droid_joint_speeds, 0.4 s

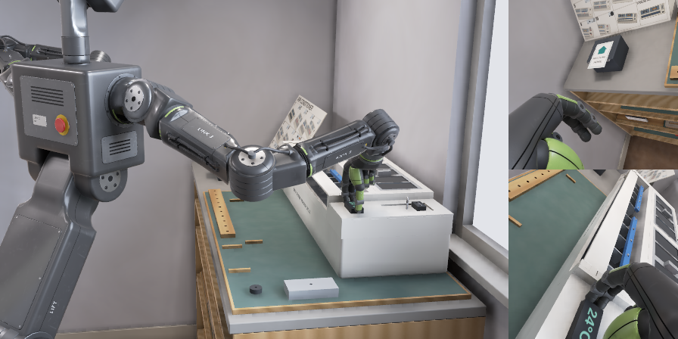R joints -20 69 43 77 99 -92 -67, 327 -588 180, 0 -1 -100, 71 70 0, 51, tips 15 14 125, 24 80 126, 7 80 126, -10 41 58, -21 40 52. L joints 123 71 -119 136 64 -69 70, 410 249 249, 1 1 -100, -100 1 -1, 47, tips 15 -16 125, 24 -78 126, 6 -78 126, -10 -40 66, -21 -39 59. Torso joints 451. Base. Camera -948 -1238 639, 78 57 -26, 59 -80 1

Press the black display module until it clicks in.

[0.01, -0.01, -0.03, -0.01, 0.00, 0.02, -0.02, 0.44, -0.002, -0.035, 0.003, 0.002, 0.023, 0.001, 0.000, 0.026, 0.004, 0.000, 0.000, 0.001, -0.002, 0.000, 0.000, 0.00, 0.00, 0.00, 0.00, 0.00, 0.00, 0.00, 0.51, 0.000, 0.000, 0.000, 0.000, 0.000, 0.000, 0.000, 0.000, 0.000, 0.000, 0.000, 0.000, 0.000, 0.000, 0.000, 0.000, 0.000, 0.000, 0.000]
